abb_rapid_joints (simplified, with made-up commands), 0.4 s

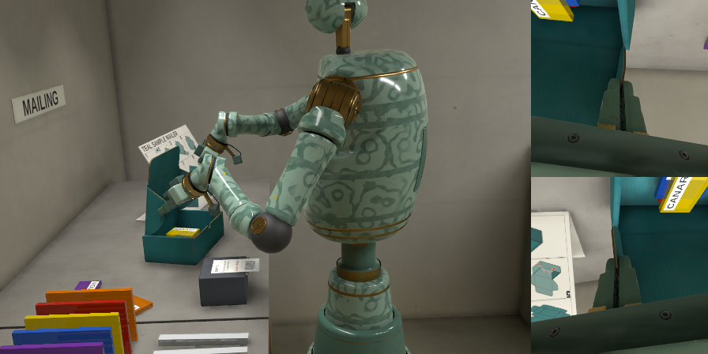R joints 60 32 -69 110 65 -101 88, 515 -103 179, 56 9 -82, -21 98 -4, 3. L joints 24 29 -39 117 31 -79 56, 518 140 160, 78 -20 -60, 27 96 4, 2. Torso joints 434. Base. Camera -97 1493 634, 23 -94 -26, -97 -22 -5
T_ROB_R: MoveAbsJ [60.0,31.8,-69.4,110.3,65.0,-100.6,87.9], v10, fine, tool0;
T_ROB_R: g_MoveTo 2.5;
T_ROB_L: MoveAbsJ [24.4,29.5,-38.9,117.1,30.9,-79.3,56.0], v10, fine, tool0;
T_ROB_L: g_MoveTo 2.5;
Set_torso [434.4];
Set_base [0.0,0.0,0.0];

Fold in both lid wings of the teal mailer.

T_ROB_R: MoveAbsJ [54.0,26.7,-72.8,113.3,49.8,-111.2,113.6], v60, fine, tool0;
T_ROB_R: g_MoveTo 0.3;
T_ROB_L: MoveAbsJ [15.6,18.8,-41.3,115.3,-0.3,-79.8,73.7], v150, fine, tool0;
T_ROB_L: g_MoveTo 0.0;
